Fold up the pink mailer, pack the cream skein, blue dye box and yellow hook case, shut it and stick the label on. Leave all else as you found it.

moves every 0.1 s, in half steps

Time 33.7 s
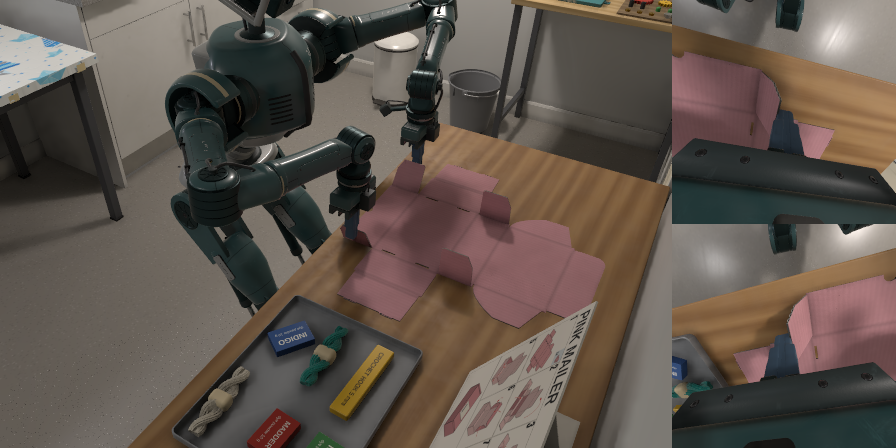C540 R504713490497600496552504585000e446653445 L544712558502600503552496585000e561639628

R523488538 L477488462495500503500
R524494539505500497500 L476494461
R525500538505500497500e533496513 L475500459495500503500e500494461
R525506538505500497500e533498513 L475506459495500503500
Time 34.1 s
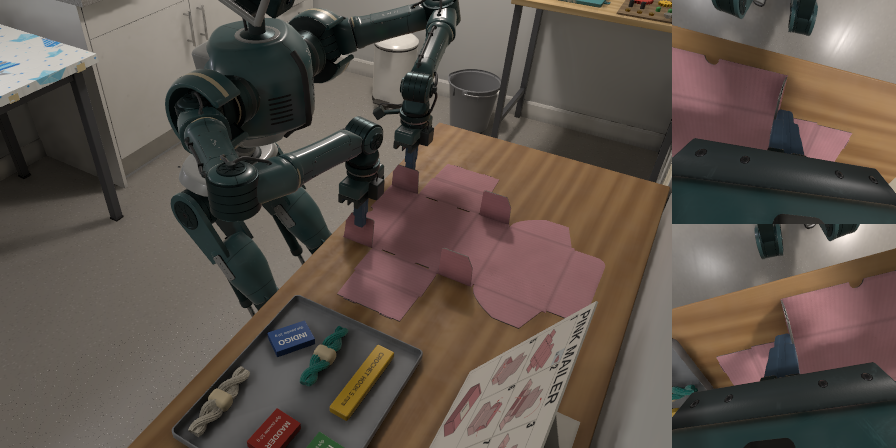C540 R509712499499600500553501585000e453652448 L539711549500600501553500585000e561638620

R524514539505500497500 L477514462495500503500
R523522538505500497500 L478522464495500503500
R520528533505500497500 L480528467495500503500
R516534527505500497500 L484534473495500503500
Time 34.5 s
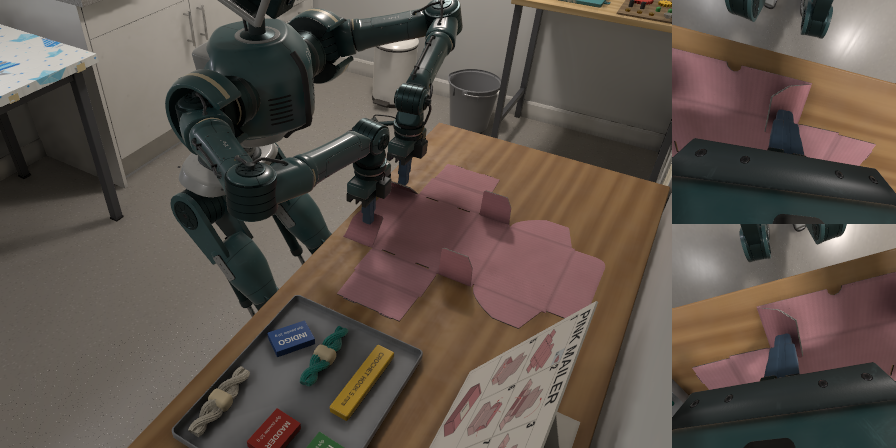C540 R513717506501600503553497585000e460655451 L535716542498600497552504585000e562640612

R512538521 L488538479497500502500
R509538515502500499500 L491538485
R505534509 L494536490
R503528505 L497528495
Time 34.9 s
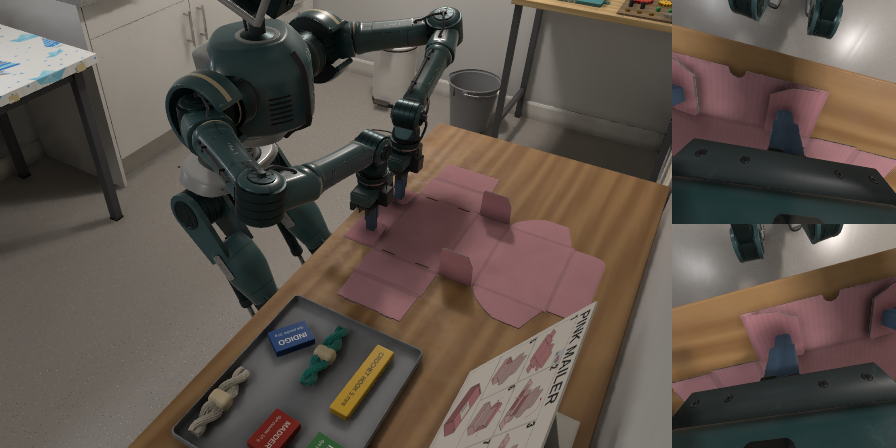C540 R515724509502600504552495585000e463659452 L533723539497600496552505585000e562645608

R501516502 L499516498
hold
hold
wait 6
R500508500 L498510501
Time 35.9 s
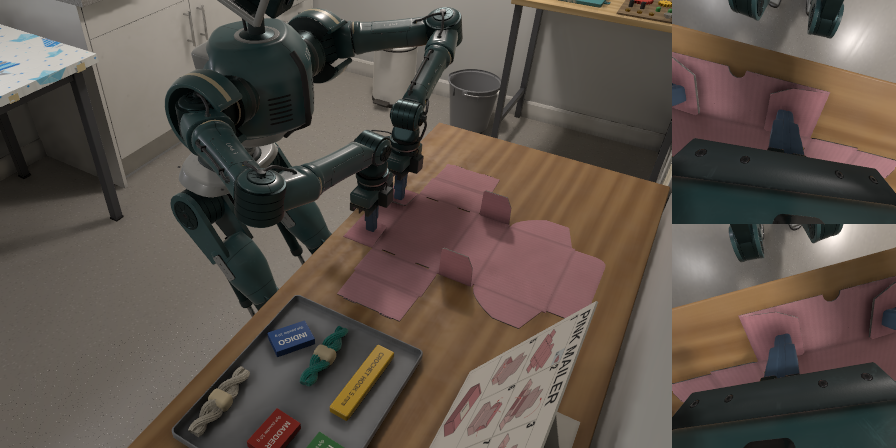C540 R515724509502600504553495585000e463659452 L533723539497600496552505585000e562645607

R499492498 L499494503
R496472493 L504474507e498480513
R488452479498500501500 L512452521502500499500e497470525
R480444467496500500500 L520444533503500498500e496466540
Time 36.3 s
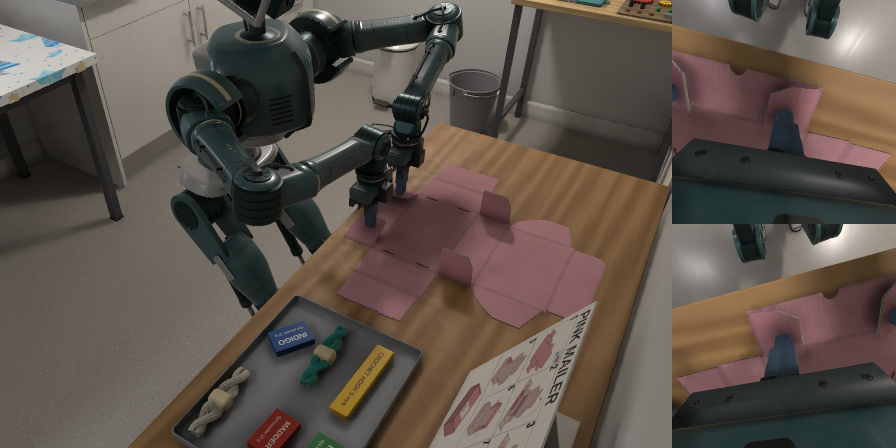C540 R514719507502600504553496585000e461657451 L534718541497600497552504585000e562642610

R473454455493500504500 L527454545505500497500
R469468449493500504500 L531468551507500496500
R464486440493500504500 L536486560507500496500
R462492441493500504530e444490480 L538494559507498496500
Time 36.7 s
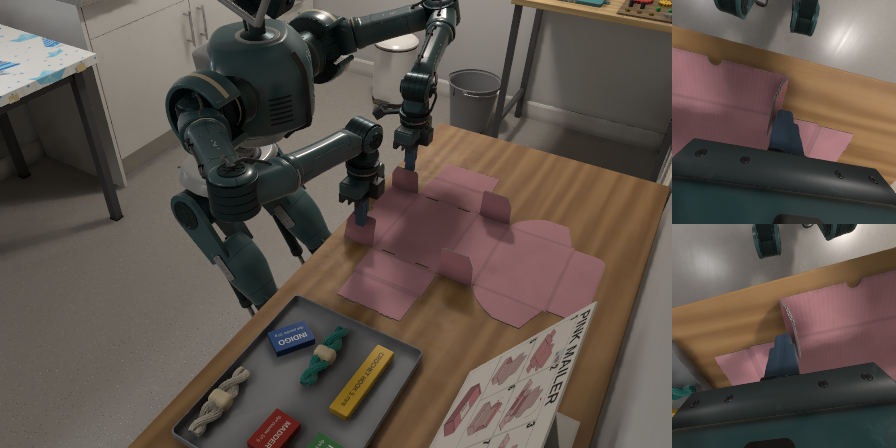C540 R507711496499600499553501585000e452653447 L541711552500600500553500585000e561638622

R476466468494500501500e467474492 L526474536504484502500
R491436501495500496500 L512450509500470507500
R500452523490500483500 L506446487498462508500
R503486533485500472500 L506456475498462508500
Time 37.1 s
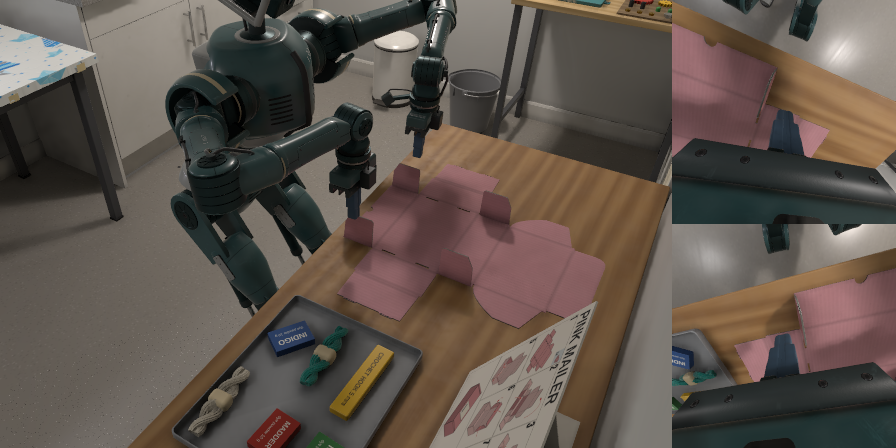C540 R504702494504600494553503585001e447647447 L545703555496600501536501593000e560636628

R503508540484498465500 L508476463497462511500
R503512540485498467500 L509490453497462511500e502494468
R502510527490500480500 L509500445497462511500e501496460
R501504509498500492500 L510502443496462509500
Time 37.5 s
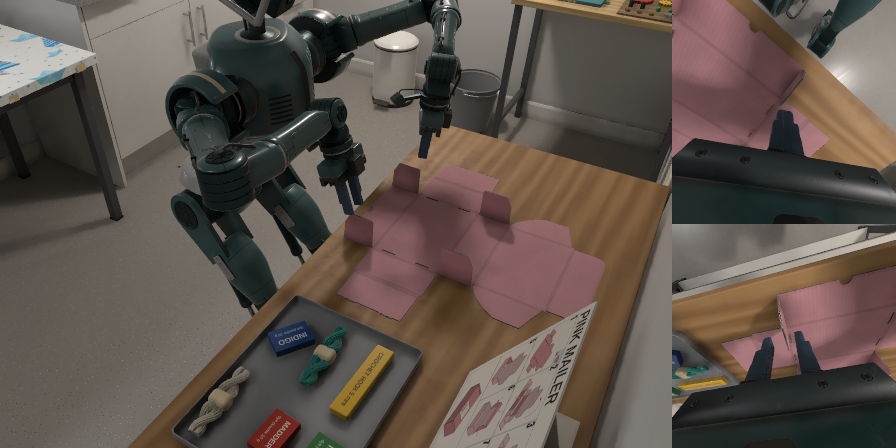C540 R505704502525595484552500585030e451647448 L546699546489599497508504600000e560635622

L510504443496462509500
R500500500500500500500 L511504444496462509500
L509510445496462509500
R500500500 L508514446496462509524
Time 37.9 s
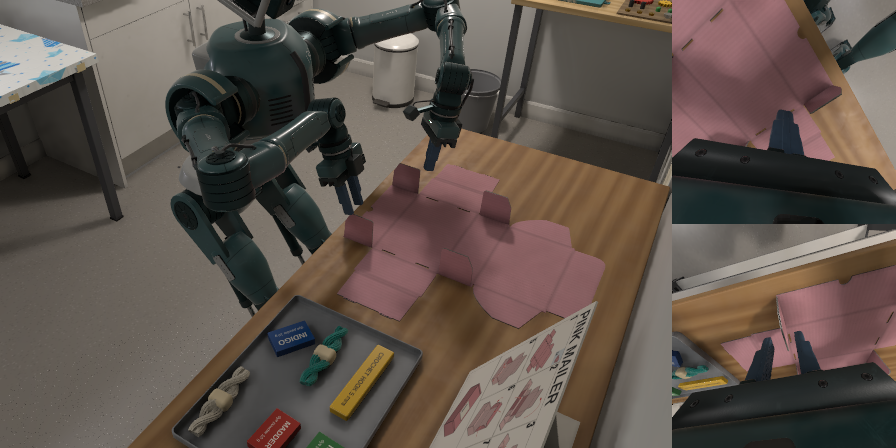C540 R505704502526595484552500585030e451647448 L549700534484598491480506598000e561636613

L504518453496462509500
L501522460496462509540
L497528464496462509537e501510483
L494532466495462510540e501508486
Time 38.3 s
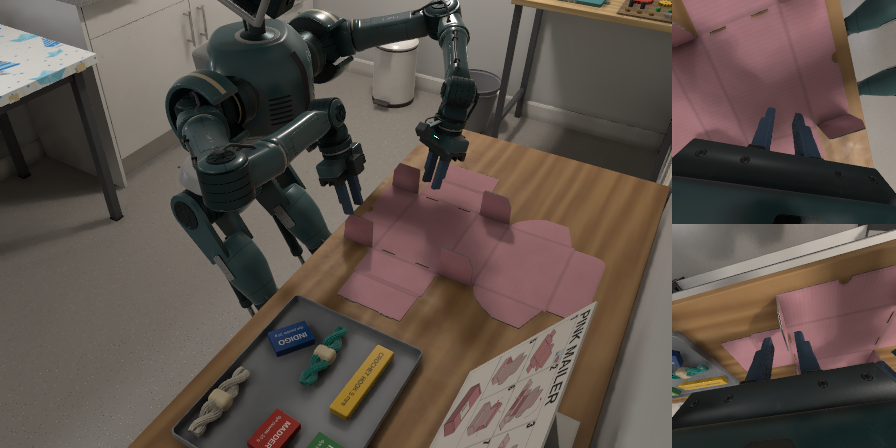C540 R505704502526595484552500585030e451647448 L549705525480597484453505588030e561639608

L495534468496462509540
L495536468496462509540
L495536468496462509534
L495536468496462509500
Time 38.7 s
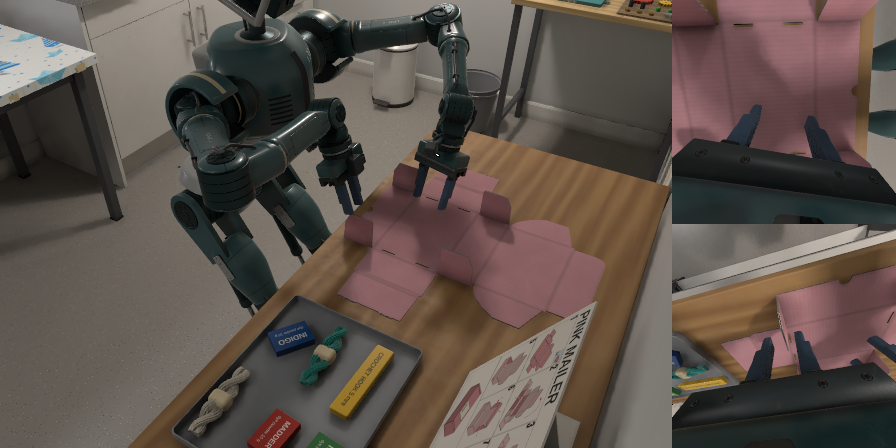C540 R505704502526595484552500585030e451647448 L547713518479595475430503571066e561642604

L495536468496462509500
L496532470496466509500
L496520481497478507500
L499506494498492501500
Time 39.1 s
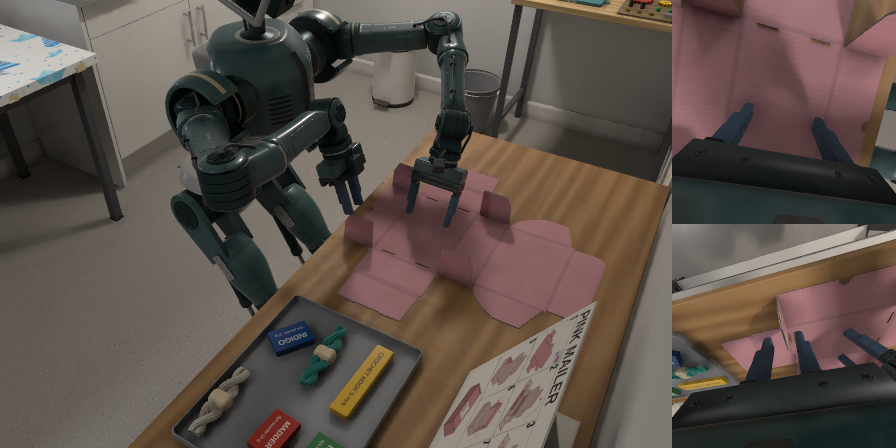C540 R505704502526595484552500585030e451647448 L547719512480593469415499553082e561645601

hold
hold
R502520499500500500496 L501518502
R503538501 L501536502
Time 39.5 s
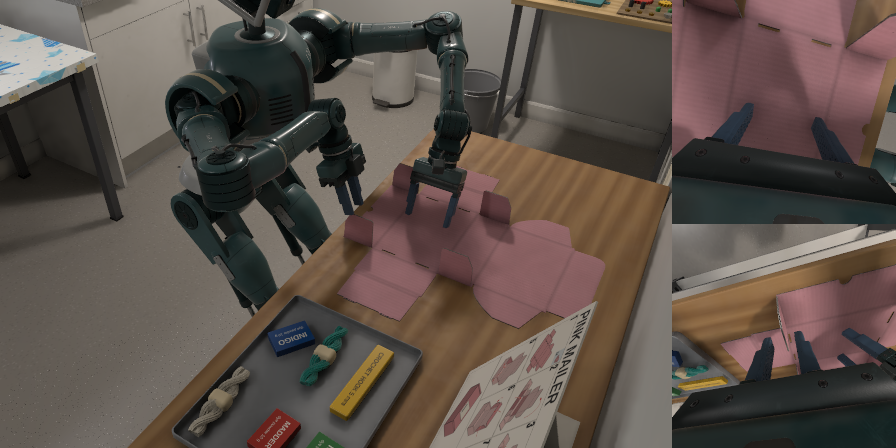C540 R505705502526595484552500585030e451648448 L546720512480593468415500552082e561646601

R501546502500500500494 L501540502e500514493
R500542500500500500496 L500528500
R500526500 L500520500
hold
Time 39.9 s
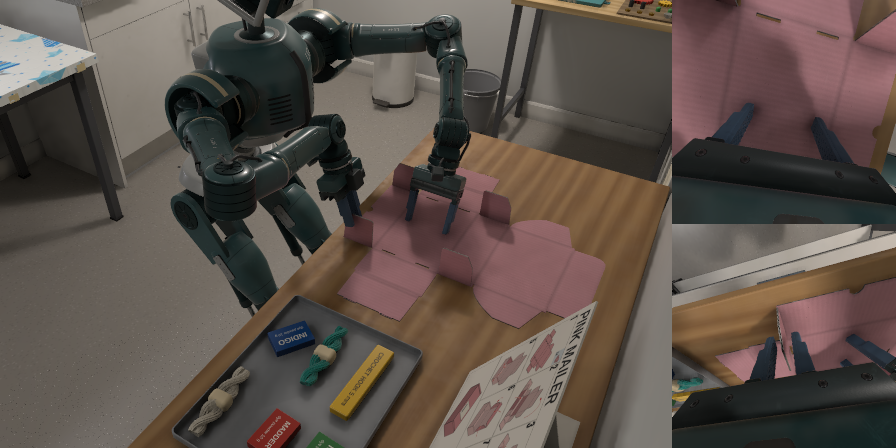C540 R505714502525595484552500585022e452652447 L547724512480593468415500552082e561647600

R502502499
R502500499500500500494
hold
R502500499500500500494
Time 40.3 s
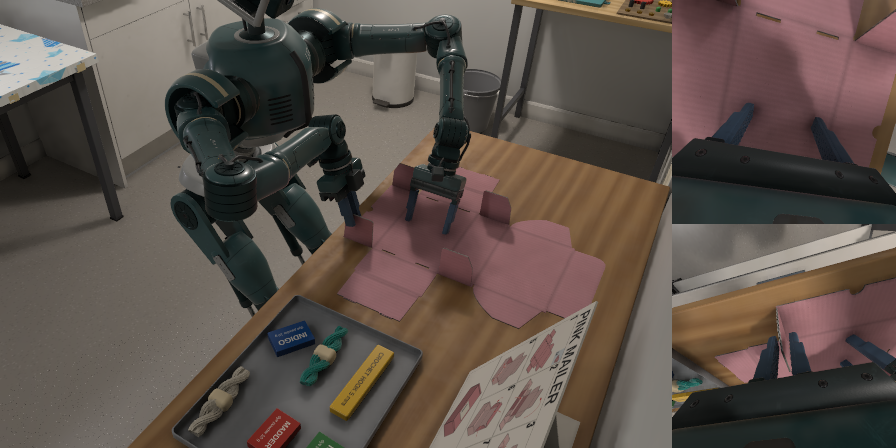C540 R505714502526595484552500585016e452652448 L547724512480593468415500552082e561648600

hold
R501502497500500500497
hold
R502500499500500500497
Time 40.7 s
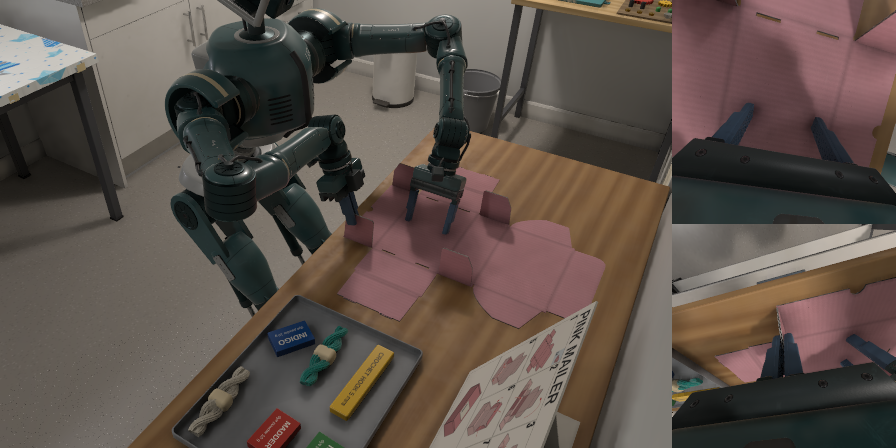C540 R505714502526595484552500585004e452652447 L547724512480593468415500552082e561648600

hold
R504500500501500502500
R513492495506500506500
R523482488509500511500
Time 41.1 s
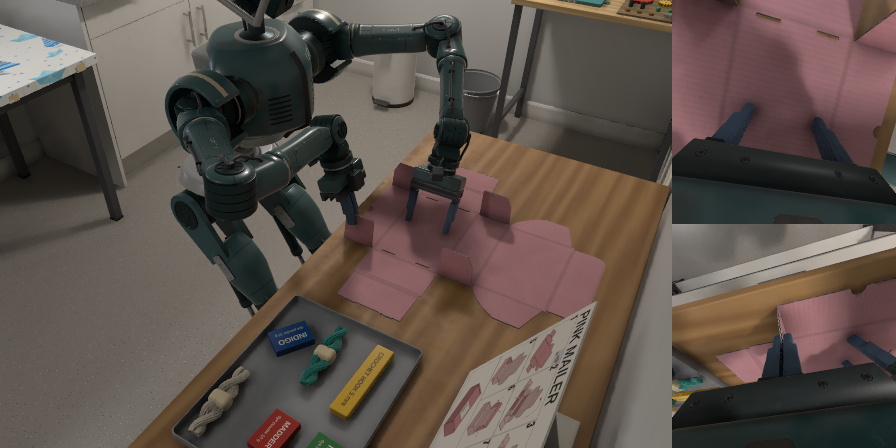C540 R505713502523596485552501585002e452652448 L547724512480593468415500552082e561648600

R535476481510500513504
R542476477509500511500
R547480474509502511500
R549486473509502511504
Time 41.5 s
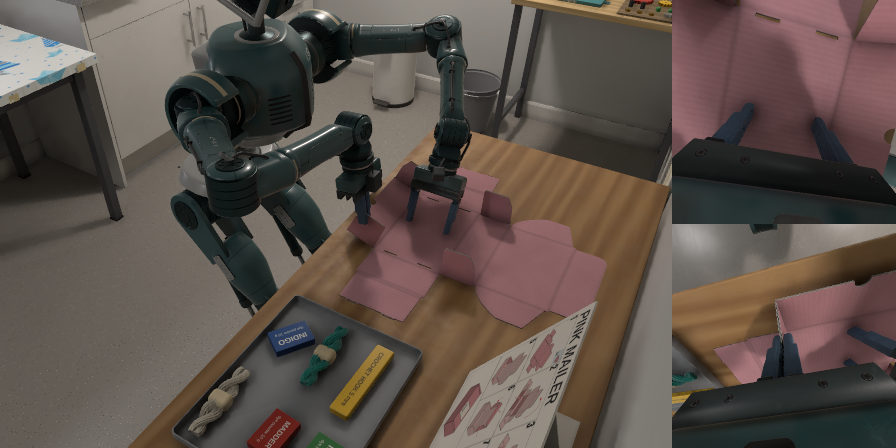C540 R510710498512599491552502586003e454651448 L547724512481593468414500552081e561648600

R549496473510502513500e522494510
R550504475510502513500
R547512474510502513500
R546520475510502513500
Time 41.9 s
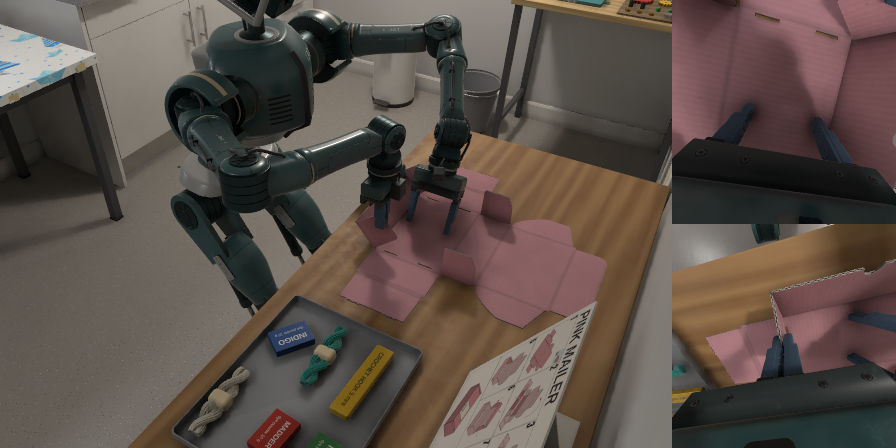C540 R520709492499600499552502586004e459651451 L547724512480593468414500552081e561648600

R544528476510502513500
R540534478510502513500
R535540481510504513500
R530542484510504513500
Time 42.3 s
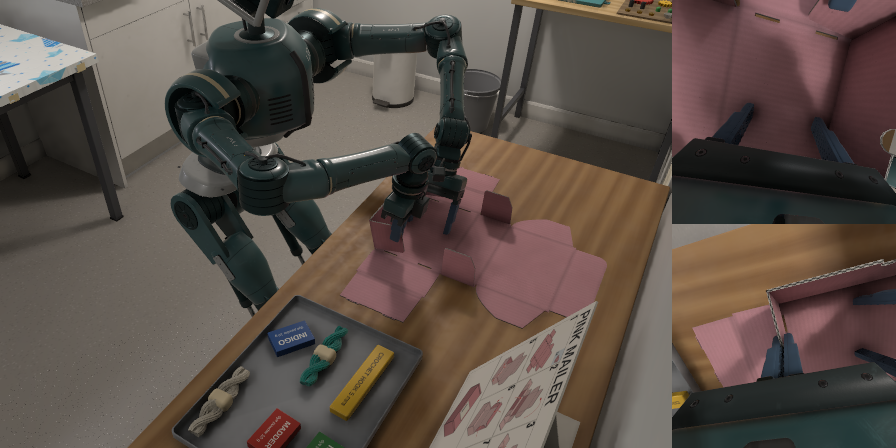C540 R527714488487599507552501585004e466655454 L547724512480593468414500552081e561648600

R518532491505502509500
R506516499500502500500
R492494507495502491500
R480478514491502485500
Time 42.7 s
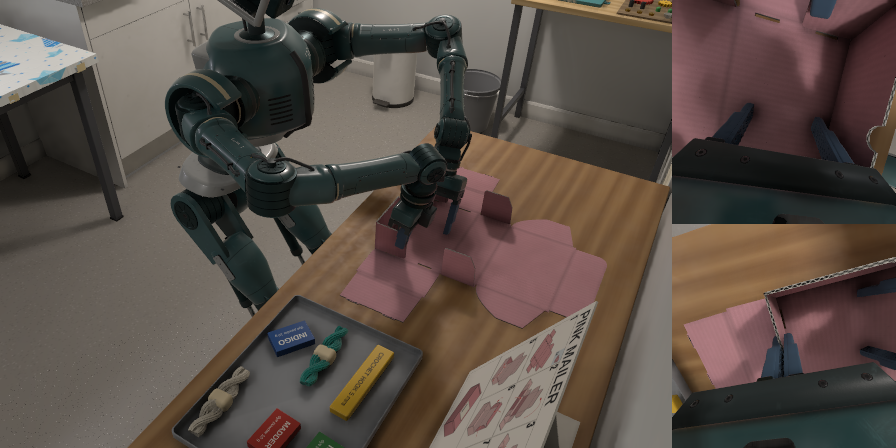C540 R529716487486599507552501585003e468656455 L547724512480593468414500552081e561648600

R468468521490502483500
R463468524490502483500
R462474525491502485500
R466482525492502486500
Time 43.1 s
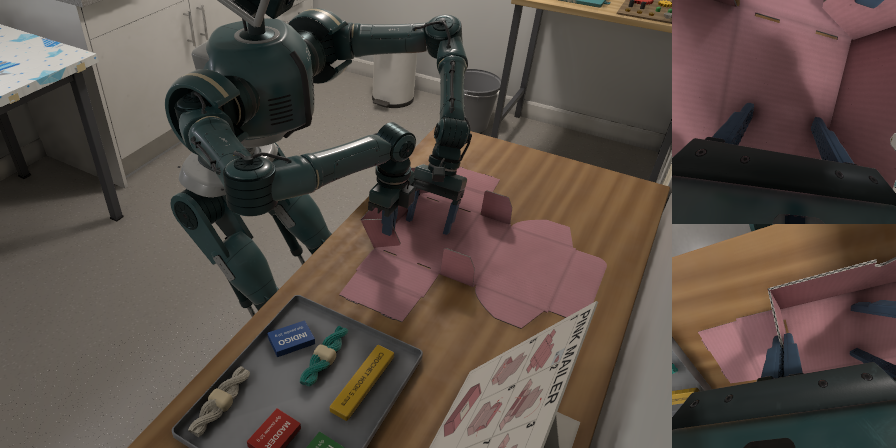C540 R522711491500600499552501585003e459652451 L547724512480593468415500552081e561648600

R473488521494500490500 L497520502
R479492515496500493527
R489494509500502496500
hold
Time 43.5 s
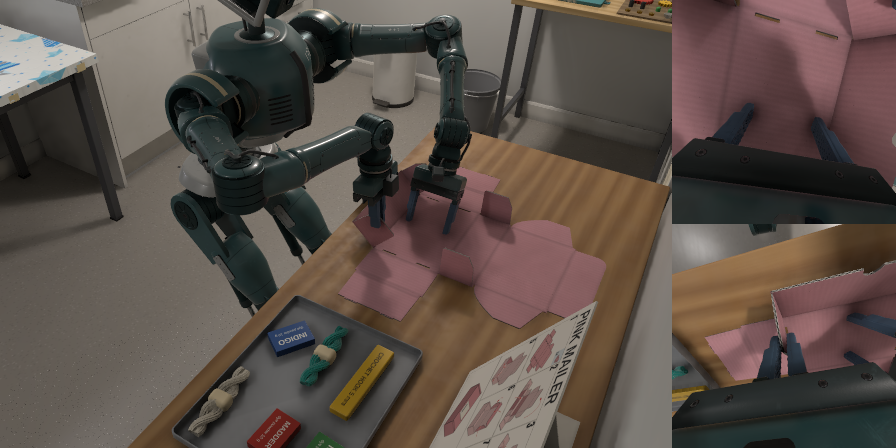C540 R517709494507600495552500585014e456650449 L547724512480593468415500553081e561648600

hold
hold
hold
R505502497
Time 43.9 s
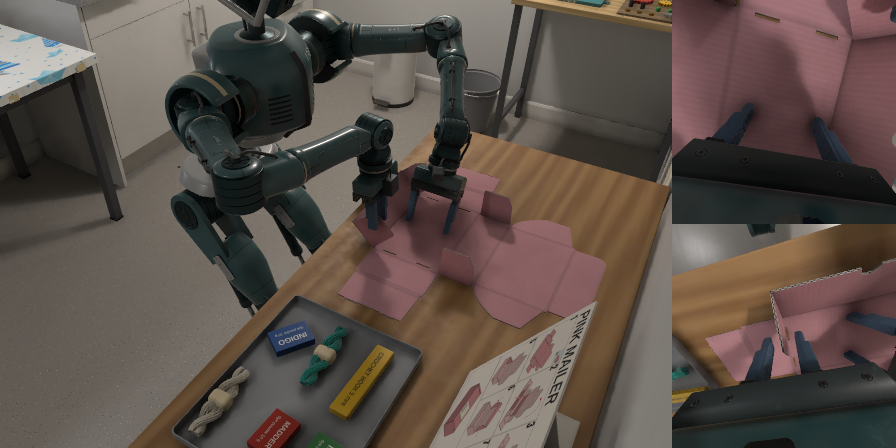C540 R517709494507600496553500585030e456650449 L547724512480593468415500553081e561648600

R529506483499500503500
R554508465500500504500
R566510458502500503500e529502513
R568510457504500502500e530502515
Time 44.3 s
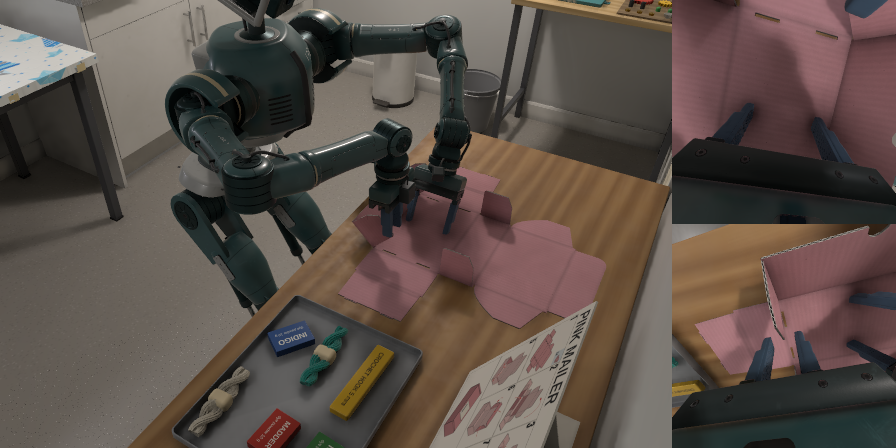C540 R526710489505600496553501585030e461651451 L547724512480593468415500553081e561648600

R569510459502500503500
R569510459502500503500
R568510457501500502500
R568510457501500502500
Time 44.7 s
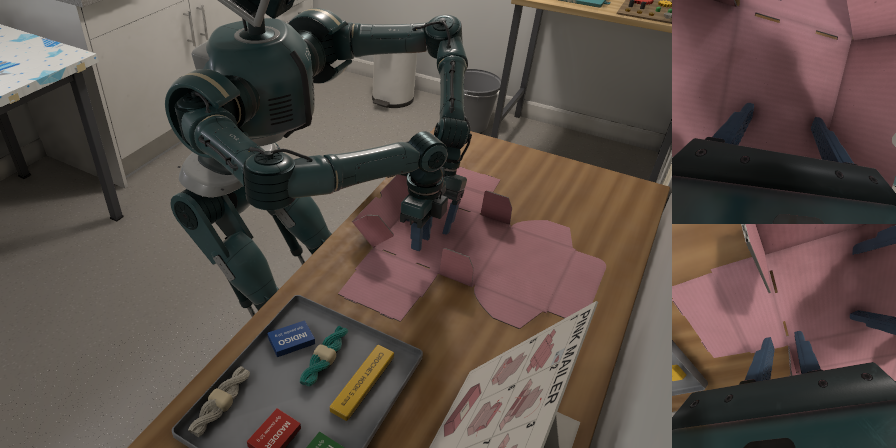C540 R539711481502600498553501585030e469653456 L547724512480593468415500553081e561648600

R569510459501500502500
R569508459501500502500
R569510459502500503500
R565510461
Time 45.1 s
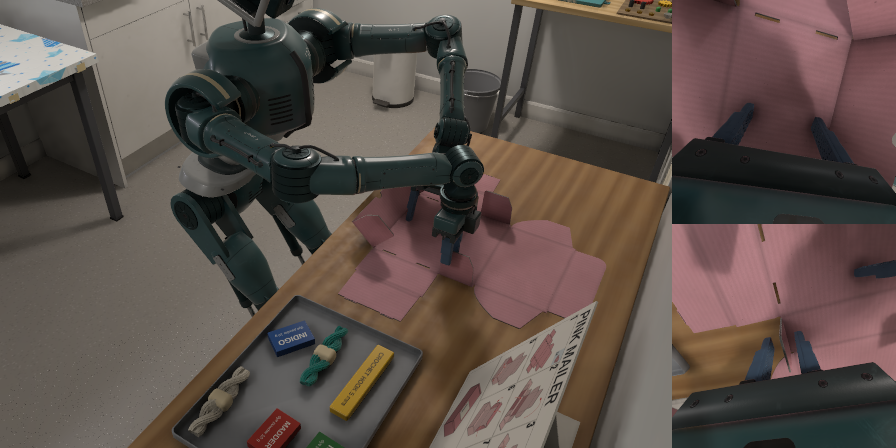C540 R555713471500600499553501585030e481655465 L547724512480593468415500553081e561648600

R541506475
hold
hold
hold
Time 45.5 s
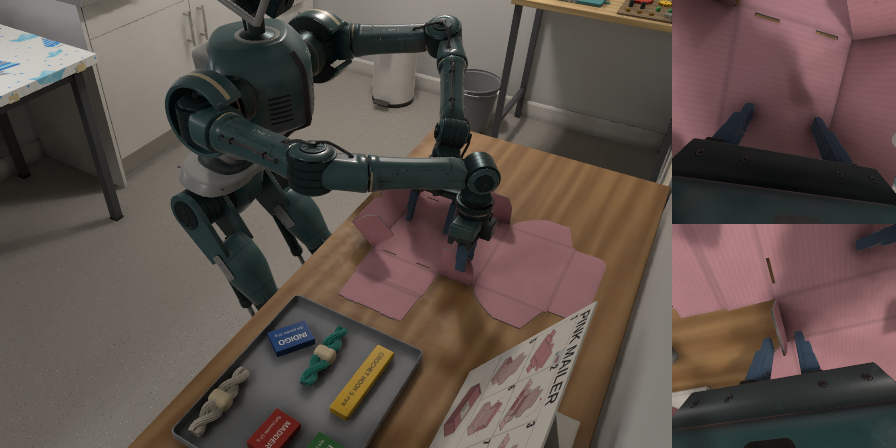C540 R560714468500600499553501585030e485656470 L547724512480593468415500553081e561648600

hold
hold
R503504498
hold
hold
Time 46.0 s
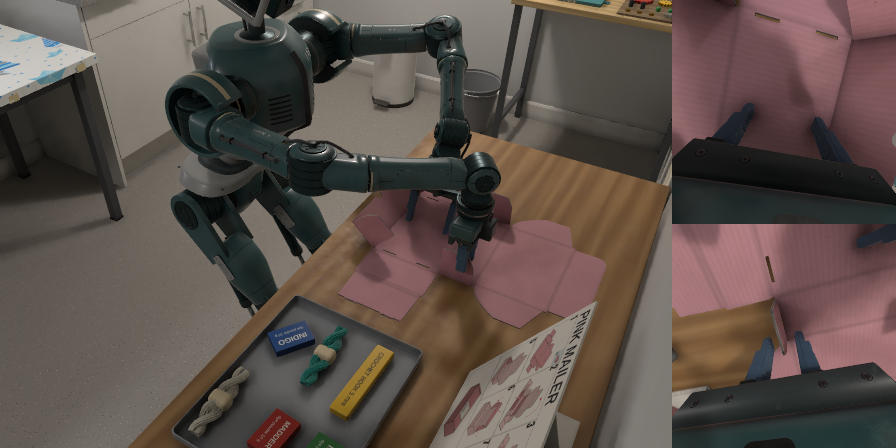C540 R560714468500600499553501585030e485656470 L547724512480593468415500553081e561648600

hold
R503502498
R505502497501500502494
hold
R503502498500500500494
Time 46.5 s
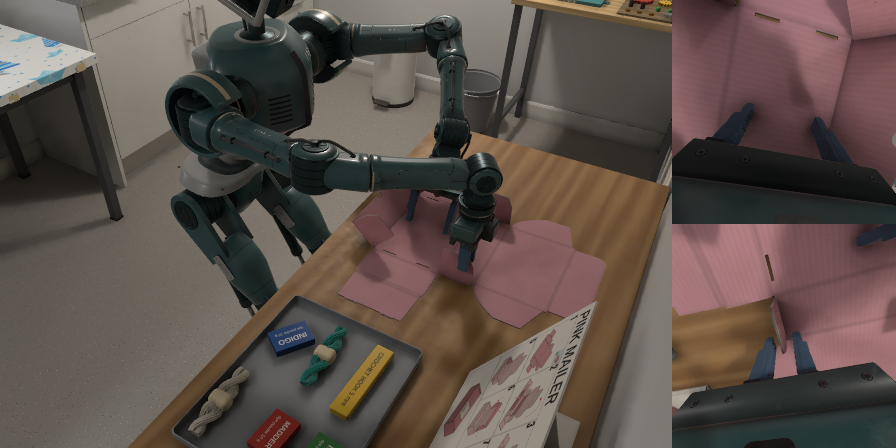C540 R560714467499600499553501585024e486656471 L547724512480593468415500553081e561648600

hold
R502502499500500500494
hold
R502502499500500500495
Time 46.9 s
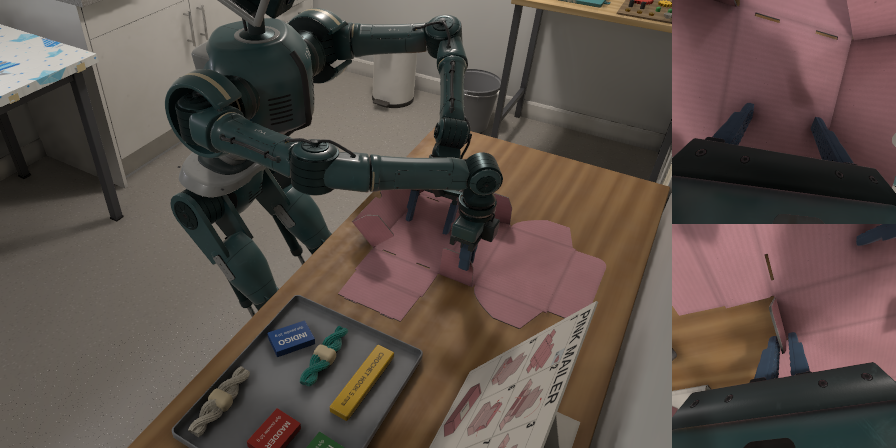C540 R561714467499600499553501585014e486656471 L547724512480593468415500553081e561648600

hold
R501502497500500500497
hold
R498500501500500500497
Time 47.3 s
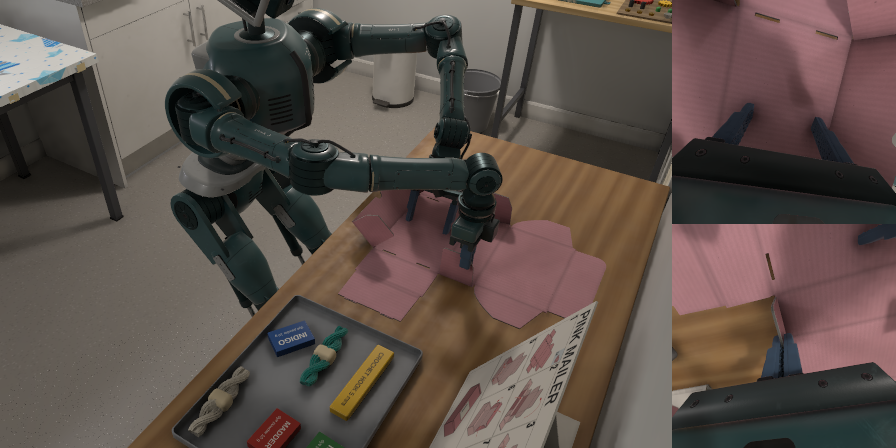C540 R561714467499600499553502585003e486656471 L547724512480593468415500553081e561648600

R489490509497500495500
R477480516494500490500
R465476523496500489504
R461478528497498490500
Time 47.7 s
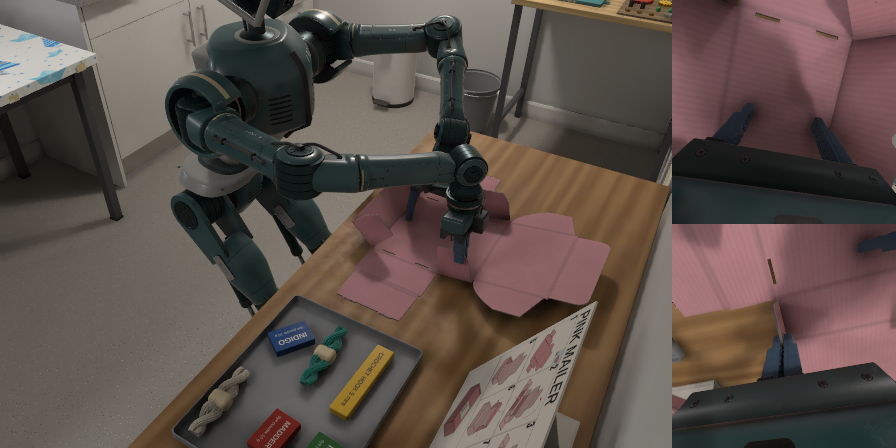C540 R557711469507600493553502585003e479654463 L547724512480593468416500553081e561648600

R460484531498498492500
R460492531497498490500
R459500532497498490500
R457506533497498490500
